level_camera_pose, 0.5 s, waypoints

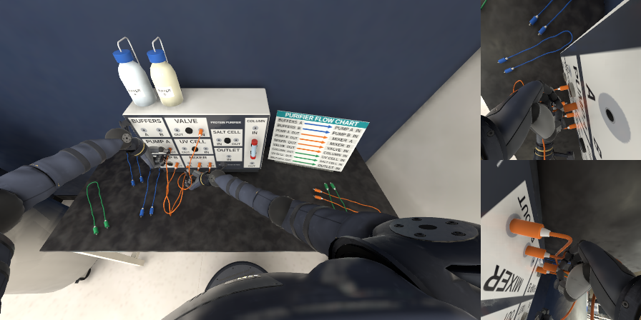R -281 664 450, -89 -10 45, -17 98 -12, 0, tips 17 36 106, 19 52 108, 7 44 65, -10 43 57, -21 41 52. L -320 561 477, 74 50 44, 50 -86 13, 0, tips 13 -38 105, 19 -52 108, 6 -45 63, -10 -43 56, -22 -41 51. Base. Head -16 52. Camera 763, 0 78 62, 100 0 0
R430666362411490545483598488000t500500500i500500500m500500500r500500500l500500500 L420640369574550544550414513000t500500500i500500500m500500500r500500500l500500500 B500500500 E500500

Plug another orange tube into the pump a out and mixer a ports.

R430666364411490545483598487000t501504498i501496497r499500499 L420640368574549545550414512000t505492497i502509495r499500500 B501500499
